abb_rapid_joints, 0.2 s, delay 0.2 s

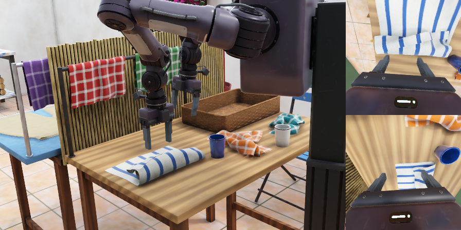R joints 103 44 -115 115 -64 -3 87, 448 -144 158, 12 10 -99, -95 31 -9, 98. L joints 109 27 -128 114 -57 3 -25, 406 114 122, 1 0 -100, -31 -95 -1, 77. Torso joints 784. Camera -248 1131 583, 48 -83 -29, -87 -49 -5
T_ROB_R: MoveAbsJ [103.0,43.9,-115.0,115.2,-63.6,-3.0,87.3], vmax, fine, tool0;
T_ROB_R: g_MoveTo 98.2;
T_ROB_L: MoveAbsJ [108.5,26.9,-127.8,114.1,-57.1,3.3,-25.4], vmax, fine, tool0;
T_ROB_L: g_MoveTo 77.3;
Set_torso [784.4];

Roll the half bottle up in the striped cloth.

T_ROB_R: MoveAbsJ [102.8,43.8,-115.1,115.0,-63.3,-3.3,87.2], vmax, fine, tool0;
T_ROB_L: MoveAbsJ [104.1,26.8,-128.6,113.4,-55.8,-0.4,-26.0], vmax, fine, tool0;
Set_torso [786.6];
